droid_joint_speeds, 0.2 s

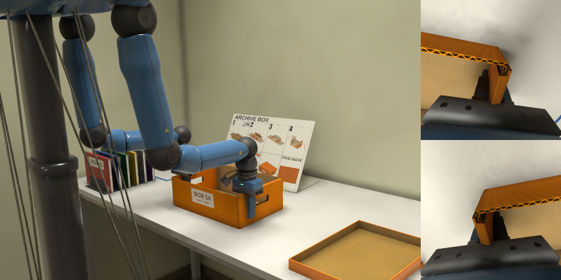R joints -6 3 85 0 -88 -4, 444 -180 41, 1 0 -100, -16 99 -1, 14. L joints -12 -4 92 0 -89 21, 396 146 41, 0 0 -100, -16 99 0, 14. Torso joints 787. Base. Camera -442 -1287 617, 55 81 -22, 82 -57 -5

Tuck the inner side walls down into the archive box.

[0.01, -0.01, 0.00, 0.00, 0.00, -0.01, 0.88, 0.00, 0.00, 0.00, 0.00, 0.00, 0.00, 0.88, 0.000, 0.000, 0.000, 0.00]
